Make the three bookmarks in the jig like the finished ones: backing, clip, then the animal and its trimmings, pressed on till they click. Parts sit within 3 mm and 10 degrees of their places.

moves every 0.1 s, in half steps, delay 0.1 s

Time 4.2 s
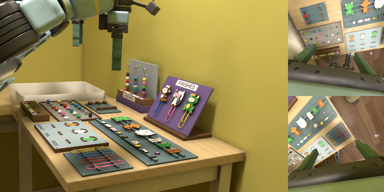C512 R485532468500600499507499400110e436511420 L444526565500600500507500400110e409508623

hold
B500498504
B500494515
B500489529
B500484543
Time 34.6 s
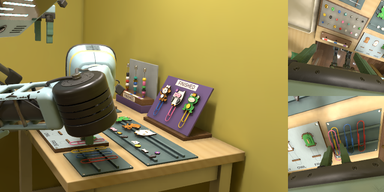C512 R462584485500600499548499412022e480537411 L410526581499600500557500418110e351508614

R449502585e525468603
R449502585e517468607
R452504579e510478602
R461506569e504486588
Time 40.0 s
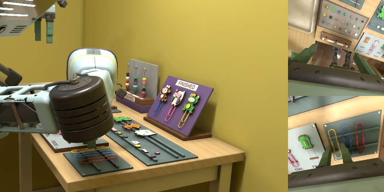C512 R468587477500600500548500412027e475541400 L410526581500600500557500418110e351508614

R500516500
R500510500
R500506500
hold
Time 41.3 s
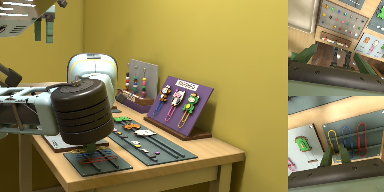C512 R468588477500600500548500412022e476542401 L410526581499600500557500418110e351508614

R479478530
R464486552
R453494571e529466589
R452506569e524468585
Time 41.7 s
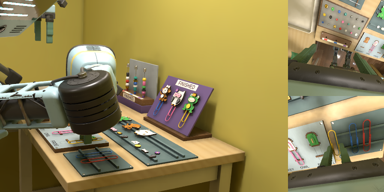C512 R462585485500600499548499412022e481536414 L410526581499600500557500418110e350508614

R466514550e516484560
R482516525e508500535
R493508509
hold
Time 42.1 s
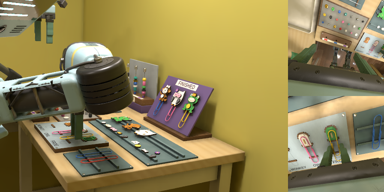C512 R456587495500600500548500412022e483534423 L410526581499600500557500418110e351508614

hold
hold
R502504500
R502506498
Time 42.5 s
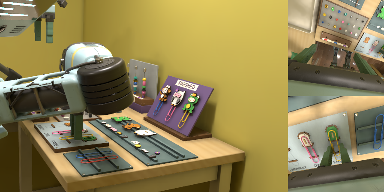C512 R456588495500600500548500412022e483535422 L410526581500600500557500418110e350508614

R500510498
R500510500
hold
R500502500
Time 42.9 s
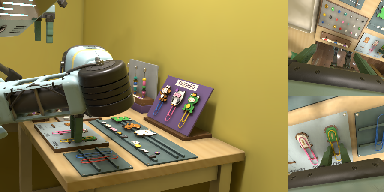C512 R456589495500600500548500412022e483535422 L410526581499600500557500418110e350508614

hold
hold
R500500500500500500510
R500500500500500500505
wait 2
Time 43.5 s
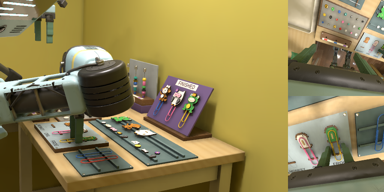C512 R456589495500600500548500412027e484535422 L410526581499600500557500418110e350508614

R500496500
R500486500
R505480493
R512480484
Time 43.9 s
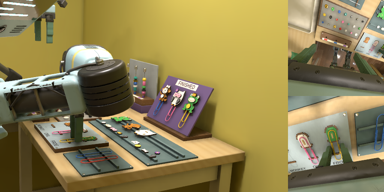C512 R456587494500600500548500412027e483535422 L410526581499600500557500418110e350508614

R523484466
R535490444
R544494432
R545498428e466524416
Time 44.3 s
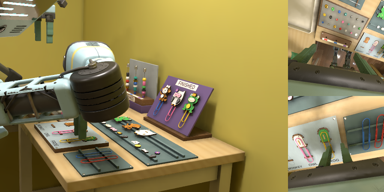C512 R463584483500600500548500412027e479538408 L410526581500600500557500418110e350508614

R542502434e466522427
R535504444e468520440
R527508457
R518512473
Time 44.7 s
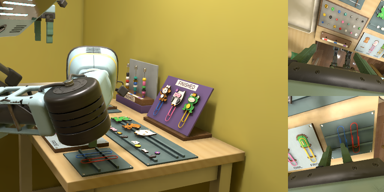C512 R470585472500600500548500412027e472543395 L410526581500600500557500418110e350508614

R510510486
R503504495
hold
hold
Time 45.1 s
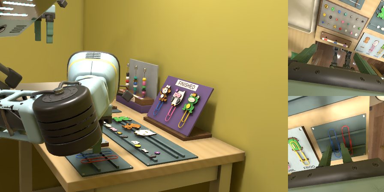C512 R472586469500600500548500412027e471544393 L410526581499600500557500418110e350508614

R500510500
R502520500
R502518500
R500512500
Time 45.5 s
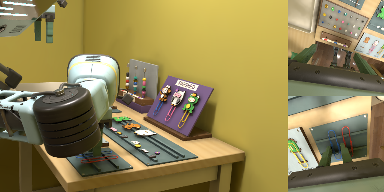C512 R472589469500600500548500412027e471545393 L410526581499600500557500418110e350508614

hold
R500502500
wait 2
R500500500500500500491
hold
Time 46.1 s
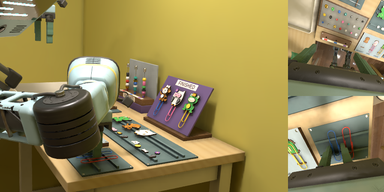C512 R472590469500600500548500412025e471545392 L410526581499600500557500418110e350508614

hold
hold
R500492500
R500482500
